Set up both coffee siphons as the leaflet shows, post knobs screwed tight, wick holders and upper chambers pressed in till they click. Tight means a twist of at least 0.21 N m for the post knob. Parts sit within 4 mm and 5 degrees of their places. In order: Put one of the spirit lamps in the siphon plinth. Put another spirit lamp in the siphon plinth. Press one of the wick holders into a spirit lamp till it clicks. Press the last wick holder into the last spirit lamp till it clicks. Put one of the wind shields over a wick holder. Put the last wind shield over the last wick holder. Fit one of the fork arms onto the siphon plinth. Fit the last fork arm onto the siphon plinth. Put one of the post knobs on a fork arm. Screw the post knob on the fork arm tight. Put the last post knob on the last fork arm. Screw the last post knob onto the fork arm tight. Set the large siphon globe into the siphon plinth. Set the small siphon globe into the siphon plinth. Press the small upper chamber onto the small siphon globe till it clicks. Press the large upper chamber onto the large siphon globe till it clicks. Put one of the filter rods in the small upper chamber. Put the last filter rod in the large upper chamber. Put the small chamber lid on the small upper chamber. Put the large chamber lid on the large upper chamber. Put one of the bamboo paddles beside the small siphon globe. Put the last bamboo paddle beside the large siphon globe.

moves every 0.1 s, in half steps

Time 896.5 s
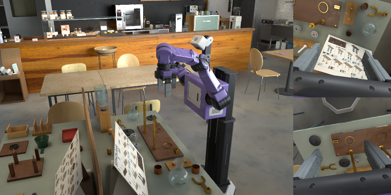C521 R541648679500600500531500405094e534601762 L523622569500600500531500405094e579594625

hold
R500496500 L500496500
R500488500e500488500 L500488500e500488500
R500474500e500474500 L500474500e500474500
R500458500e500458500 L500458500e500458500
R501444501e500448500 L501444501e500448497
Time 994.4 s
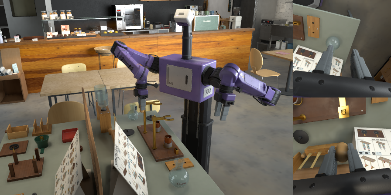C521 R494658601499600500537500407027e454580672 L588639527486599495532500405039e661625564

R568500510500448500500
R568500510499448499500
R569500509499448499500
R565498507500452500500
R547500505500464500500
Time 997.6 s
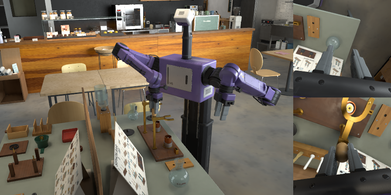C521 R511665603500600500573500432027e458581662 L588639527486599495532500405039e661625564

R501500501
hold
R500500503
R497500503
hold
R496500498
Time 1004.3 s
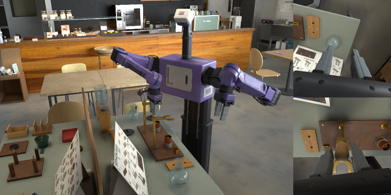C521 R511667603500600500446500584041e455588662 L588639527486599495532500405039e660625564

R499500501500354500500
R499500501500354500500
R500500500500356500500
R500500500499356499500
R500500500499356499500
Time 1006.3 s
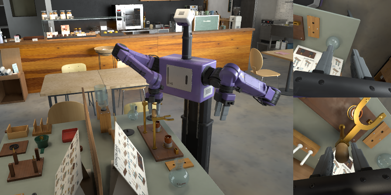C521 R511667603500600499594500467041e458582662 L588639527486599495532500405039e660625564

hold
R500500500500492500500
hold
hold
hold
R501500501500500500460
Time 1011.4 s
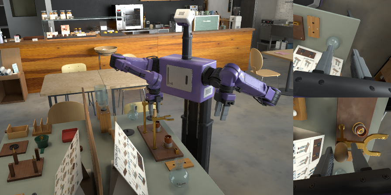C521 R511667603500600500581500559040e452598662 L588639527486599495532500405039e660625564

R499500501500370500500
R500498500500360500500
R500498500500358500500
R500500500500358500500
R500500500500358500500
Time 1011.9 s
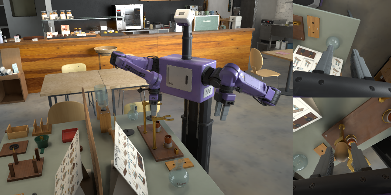C521 R511667604500600500503500600040e453594662 L588639527486599495532500405039e660625564

R500500500500356500500
R500500500500356500500
R500500500500356500500
R500500500500356500500
R500498500499356499500
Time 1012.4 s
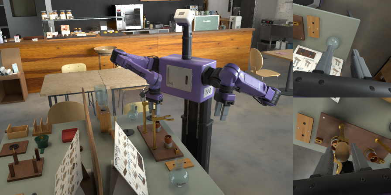C521 R511667603500600500419500559040e454590661 L588639527486599495532500405039e660625563

R499500501500358500500
R499500501500358500500
R500500500500358500500
R500500500500356500500
R500500500500356500500
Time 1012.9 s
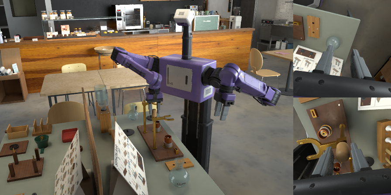C521 R511667604500600500406500467040e455588662 L588639527486599495532500405039e660625563

R500500500500356500500
R501498501501356499500
R501500501501356499500
R500500500500356500500
R500500500500356500500
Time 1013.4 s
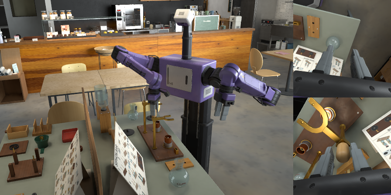C521 R511667604500600500474500403040e456586662 L588639527486599495532500405039e660625563

R500500500500356500500
R500498500500358500500
R500500500500358500500
R500500500500358500500
R499500501500356500500
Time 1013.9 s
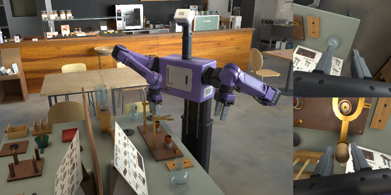C521 R511667604500600500565500424040e457584662 L588639527486599495532500405039e660625563

R499500501500382500500
R500500500500424500500
R500500500
hold
hold
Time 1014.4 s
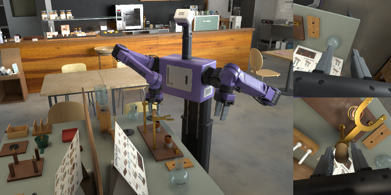C521 R511667604500600499594500467040e457583662 L588639527486599495532500405039e660625563

hold
R500500500500500500460
hold
hold
hold
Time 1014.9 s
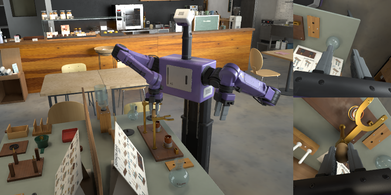C521 R511667604500600500594500467027e457583662 L588639527486599495532500405039e660625563

hold
R500500500500528500500
R500500500500570500500
R500500500500608500500
R500500500500630500500
R500500500500638500500
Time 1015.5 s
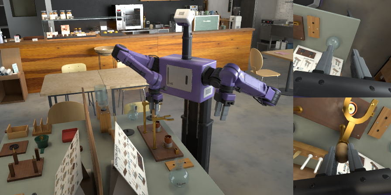C521 R511667603500600500570500429027e457584662 L588639527486599495532500405039e660625564

R500500500500640500500
R500500500500642500500
R501500501500642500500
R500500503500644500500
R500500503500644500500
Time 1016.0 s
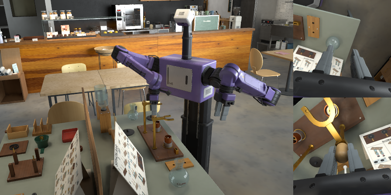C521 R511667603500600500483500402027e456586661 L588639527486599495532500405039e660625564

R500500503500642500500
R500500503500642500500
R500500503500642500500
R501500504500644500500
R501500504500642500500
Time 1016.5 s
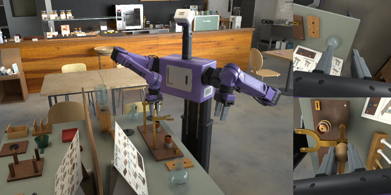C521 R511667603500600500409500458027e455588661 L588639527486599495532500405039e660625563

R501500504500642500500
R501500504500642500500
R503500506500644500500
R503500506500644500500
R503500506500642500500
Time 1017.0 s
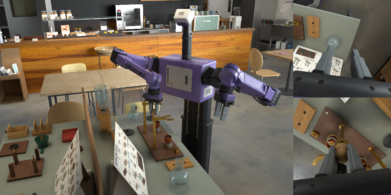C521 R510667603500600500414500551027e454590662 L588639527486599495532500405039e660625563

R504500504500642500500
R504500504500642500500
R504500504500642500500
R504500504500642500500
R506500503500642500500
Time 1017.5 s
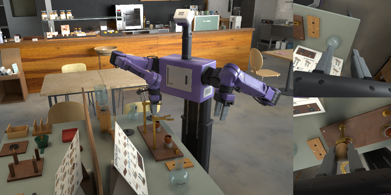C521 R510667603500600500493500600027e453594662 L588639527486599495532500405039e660625563

R506500503500642500500
R506500503500642500500
R504500502500642500500
R504500502500616500500
R504500502500574500500
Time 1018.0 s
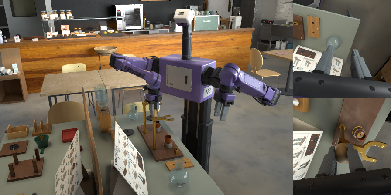C521 R510667604500600499576500564027e452598662 L588639527486599495532500405039e660625563

hold
hold
hold
hold
R503500500500500500513
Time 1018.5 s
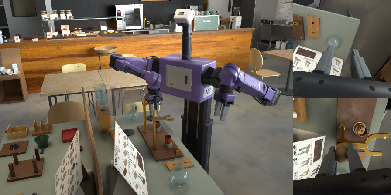C521 R510667604500600499586500552027e451599662 L588639527486599495532500405039e660625564

hold
R503500500
R500500500500472500500
R500500500500432500500
R500500500500392500500
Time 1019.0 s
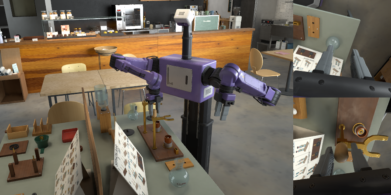C521 R511667603500600499579500561040e452598662 L588639527486599495532500405039e660625564

R501498501500370500500
R500498500500362500500
R500498500500360500500
R500500500500358500500
R500500500500358500500
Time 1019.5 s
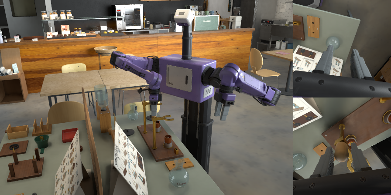C521 R511667603500600500501500600040e453594662 L588639527486599495532500405039e660625564

R500500500500356500500
R500500500500356500500
R500500500500358500500
R500500500500358500500
R499500501500358500500
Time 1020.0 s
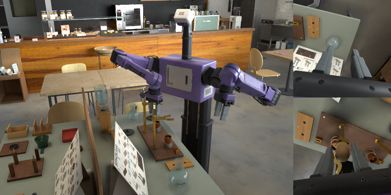C521 R511667603500600500418500557040e454591661 L588639527486599495532500405039e660625563

R499500501500358500500
R499500501500358500500
R500498500500358500500
R500500500500356500500
R500500500500356500500
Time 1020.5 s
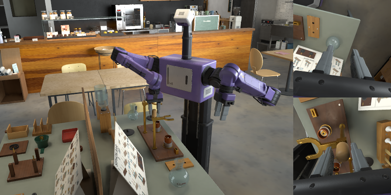C521 R511667604500600500406500465040e455588661 L588639527486599495532500405039e660625563

R500500500500356500500
R500498500500358500500
R501500501501358499500
R500500500501358499500
R500500500501358499500
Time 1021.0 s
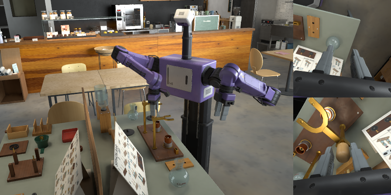C521 R511667604500600500475500403040e456586661 L588639527486599495532500405039e660625563

R500500500500358500500
R500500500500358500500
R500500500500358500500
R500498500500358500500
R500498500500358500500
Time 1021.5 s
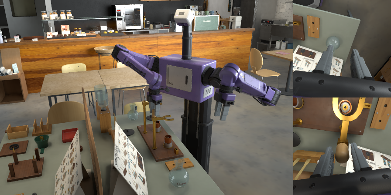C521 R511667603500600500565500424040e457584661 L588639527486599495532500405039e660625563

R499500501500384500500
R499500501500424500500
hold
hold
hold
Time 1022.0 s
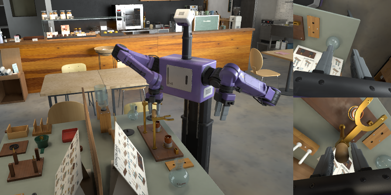C521 R511667604500600500594500467040e457583662 L588639527486599495532500405039e660625563

R500500500
R500500500500500500460
hold
hold
hold
hold
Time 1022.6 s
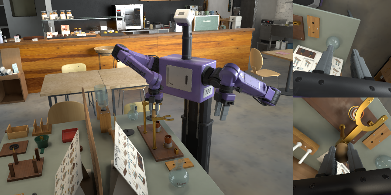C521 R511667604500600500594500467027e457583662 L588639527486599495532500405039e660625563

R501500501501528499500
R501500501500570500500
R501500501500608500500
R501500501500630500500
R500500500500638500500
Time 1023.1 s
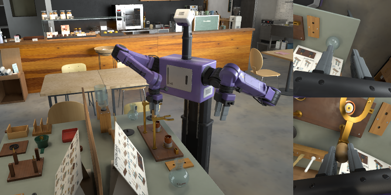C521 R511667603500600500563500423027e457584662 L588639527486599495532500405039e660625563

R500500500500642500500
R500500500500642500500
R501500501500642500500
R500500503500642500500
R500500503500642500500
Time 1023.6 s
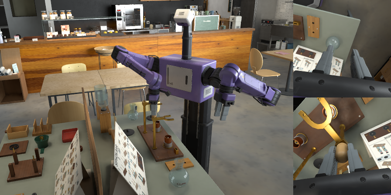C521 R511667603500600500473500404027e456586661 L588639527486599495532500405039e660625564

R500500503500642500500
R500500503500644500500
R500500503500644500500
R501500504500644500500
R501500504500642500500
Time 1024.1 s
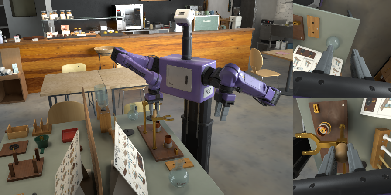C521 R511667603500600500405500468027e455588661 L588639527486599495532500405039e660625564

R501500504500642500500
R501500504500642500500
R501500504500642500500
R503500506500642500500
R503500506500642500500
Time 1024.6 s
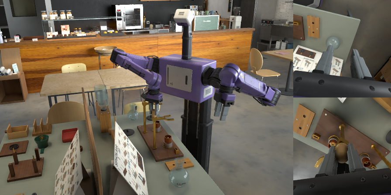C521 R510667603500600500419501559027e454591662 L588639527486599495532500405039e660625563

R504500504500642500500
R504500504500644500500
R504500504500642500500
R504500504500642500500
R506500503500642500500
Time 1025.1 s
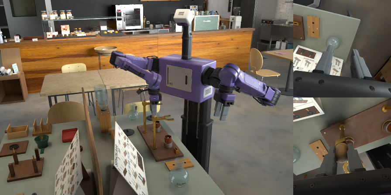C521 R510667603500600499502501600027e453594662 L588639527486599495532500405039e660625563

R506500503500642500500
R504500502500642500500
R504500502501642499500
R504500502501616499500
R504500502501576499500
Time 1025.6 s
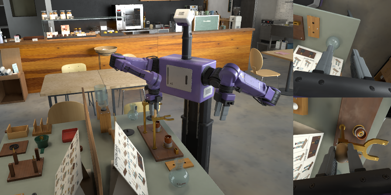C521 R510667603500600499580500560027e452598662 L588639527486599495532500405039e660625563

hold
hold
hold
hold
R504500502501498499514
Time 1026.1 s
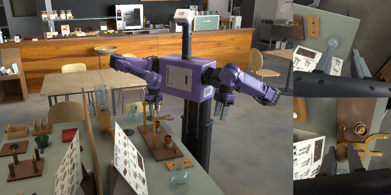C521 R510667604500600499586500551027e451599662 L588639527486599495532500405039e660625564

hold
R503500500
R500500500500472500500
R499500499500428500500
R500500500500386500500
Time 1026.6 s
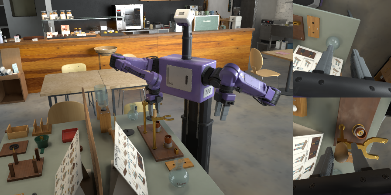C521 R511667604500600500574500568041e452598661 L588639527486599495532500405039e660625564

R500500500500362500500
R500500500500354500500
R500500500500350500500
R500500500500350500500
R500498500500350500500
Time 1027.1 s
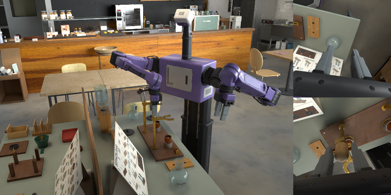C521 R511667603500600500484500599041e453594661 L588639527486599495532500405039e660625564

R500500500500350500500
R500500500499350499500
R500500500499348499500
R499498501499348499500
R499498501500348500500
